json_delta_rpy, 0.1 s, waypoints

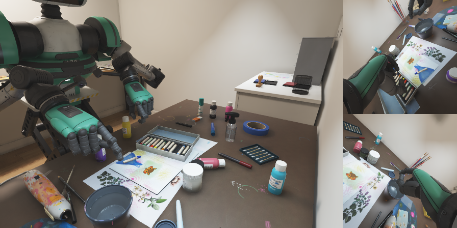R 507 -192 148, 17 3 -98, 97 14 18, 0, tips 33 78 94, 29 109 121, 5 40 64, -10 38 59, -22 37 55. L 423 35 132, 0 0 -100, -96 29 0, 16, tips 17 -25 107, 17 -68 108, 6 -44 74, -10 -40 66, -21 -39 60. Base. Camera 863 -397 406, -53 76 -37, 82 57 0

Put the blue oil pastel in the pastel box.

{"right": {"position": {"x": -0.3, "y": -0.3, "z": 0.9}, "thumb": {"thumb_x": -0.6, "thumb_y": 0.3, "thumb_z": -0.1}, "index": {"index_x": 0.1, "index_y": 0.0, "index_z": 0.0}, "middle": {"middle_x": 0.0, "middle_y": 0.0, "middle_z": -0.1}, "ring": {"ring_x": -0.3, "ring_y": -0.5, "ring_z": 0.1}, "little": {"little_x": 0.2, "little_y": 0.0, "little_z": -0.1}}, "left": {"position": {"x": -10.8, "y": -19.6, "z": -25.0}, "rotation": {"roll": -0.4, "pitch": -0.2, "yaw": -4.5}, "grip": 0.14, "thumb": {"thumb_x": 0.2, "thumb_y": -2.0, "thumb_z": -0.4}, "index": {"index_x": 0.0, "index_y": 2.0, "index_z": 0.0}, "middle": {"middle_x": 0.0, "middle_y": 1.0, "middle_z": 0.0}, "ring": {"ring_x": 0.0, "ring_y": -1.0, "ring_z": 0.0}, "little": {"little_x": 0.0, "little_y": 0.0, "little_z": -2.0}}, "base": {"forward": 0.9, "left": -0.8, "turn_left": 0.0}}
